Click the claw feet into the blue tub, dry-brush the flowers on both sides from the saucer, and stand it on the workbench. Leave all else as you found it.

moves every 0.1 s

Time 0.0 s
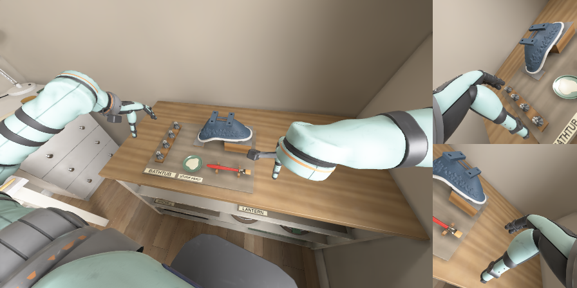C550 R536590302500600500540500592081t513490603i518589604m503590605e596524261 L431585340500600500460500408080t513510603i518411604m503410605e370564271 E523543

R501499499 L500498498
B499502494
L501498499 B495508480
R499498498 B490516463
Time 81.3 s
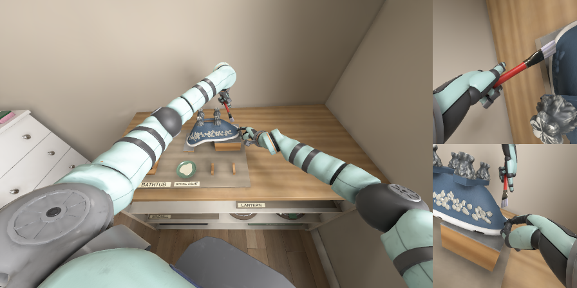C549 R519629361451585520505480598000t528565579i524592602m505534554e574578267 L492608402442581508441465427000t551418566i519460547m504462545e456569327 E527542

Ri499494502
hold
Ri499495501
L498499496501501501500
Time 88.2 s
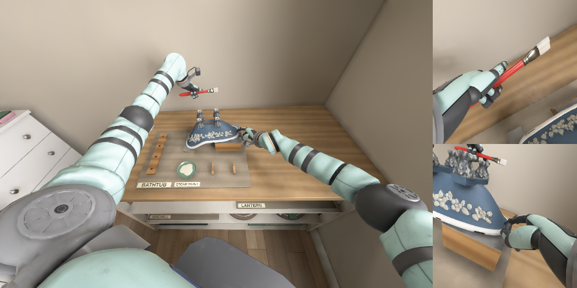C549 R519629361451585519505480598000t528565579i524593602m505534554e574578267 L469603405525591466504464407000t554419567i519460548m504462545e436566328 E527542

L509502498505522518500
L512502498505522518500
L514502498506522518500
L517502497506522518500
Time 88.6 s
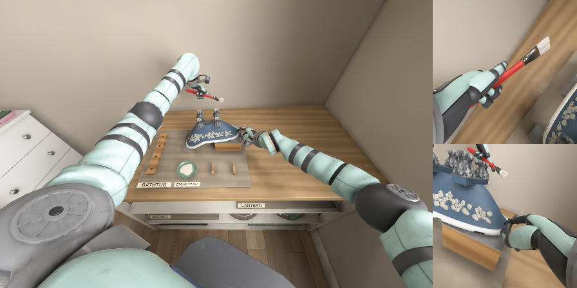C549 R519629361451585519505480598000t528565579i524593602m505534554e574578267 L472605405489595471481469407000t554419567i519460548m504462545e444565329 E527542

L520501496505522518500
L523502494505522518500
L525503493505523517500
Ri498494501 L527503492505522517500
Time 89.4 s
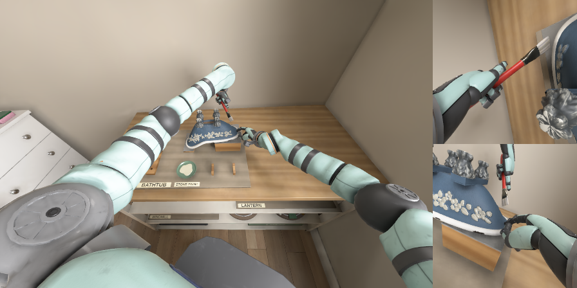C549 R518629361451585519505480598000t528565579i524592601m505534554e574578267 L490608402438579507445463425000t554419567i519460548m504462545e455569327 E527542

hold
Ri497495502 L500498499500500500500
Ri497494502
hold
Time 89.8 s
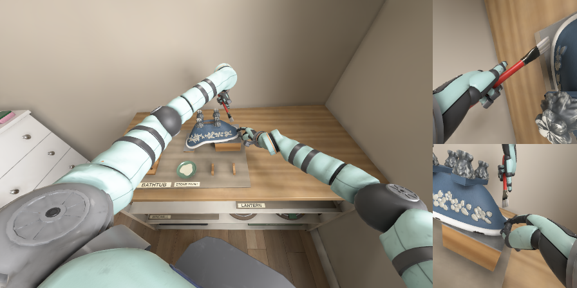C549 R518629361451585519505480598000t528565579i524592602m505534554e574578267 L491608402438578508444463426000t554419567i519460548m504462545e456568327 E527542

L499499497
L498500494
L496500491500501501500
L493501487
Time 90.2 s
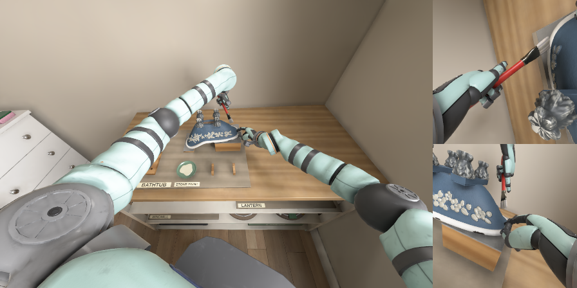C549 R518629361451585519505480598000t528565579i524592602m505534554e574578267 L490608401438578508444463426000t554419567i519460548m504462545e454570327 E527542

L491502486501500502500
L488500492
L486499497500499501500
Ri497495502 L481498500499498501500
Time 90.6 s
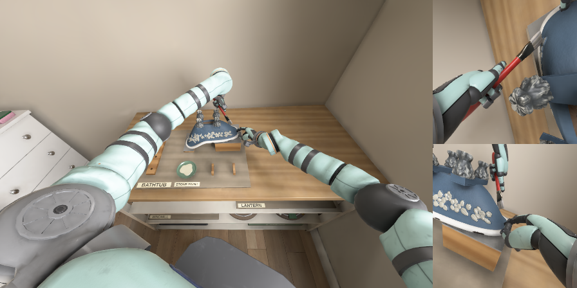C549 R518629361451585519505480598000t528565579i524591602m505534554e574578267 L485609398437577509445463425000t553418565i519460548m504462545e447573327 E527542

L477498501499496501500
L473499499500495501500
Ri497496502 L472499497500494501500
L473499495500493500500
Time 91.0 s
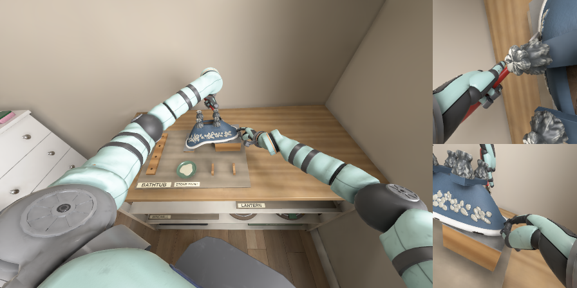C549 R518629361451585519504480598000t528565579i524591602m505534554e574578267 L474609398436577503452463421000t552417565i519460548m504462545e439574326 E527542

L474498494500493500500
Ri497497501 L474499493500493499500
L474500492500493498500
L474502491500493496500
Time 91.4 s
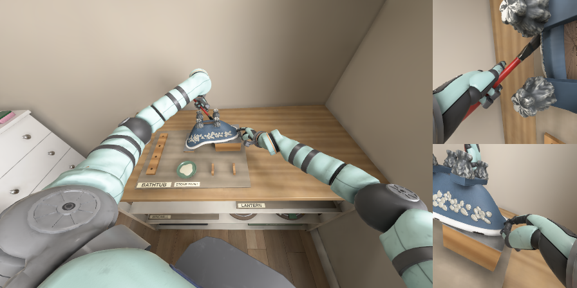C549 R518629361451585519504480598000t528565579i525592602m505534554e574578267 L462610395438579496460464416000t553418565i519460548m504462545e430575324 E527542

Ri497497501 L474504491500492495500
L475505490500492494500
Ri496497501 L476504489500491493500
L476505488501490493500e474500490
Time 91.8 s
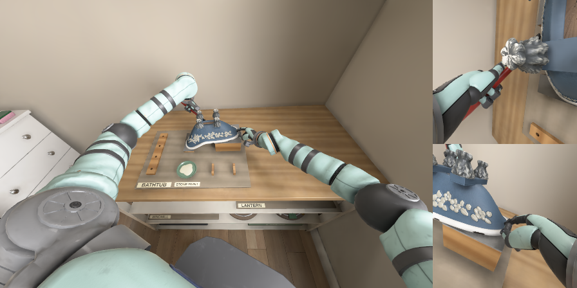C549 R518629361451585519504480598000t528565579i524592602m505534554e574578267 L451612391447584489469468410000t553418566i519460548m504462545e419577320 E527542

L477506486502490493500
L478507485502489492500
L480508484502488492500
L482509483502488493500
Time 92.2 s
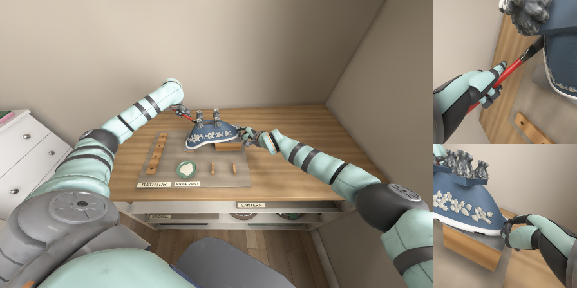C549 R518629361451585519504480598000t528565579i524593602m505534554e574578267 L442616385460590484481475405000t554419566i519460548m504462545e406577314 E527542

Ri497496501 L483511482502488494500
L485512482503487494500
L487513481503486494500
L488514480503485495500
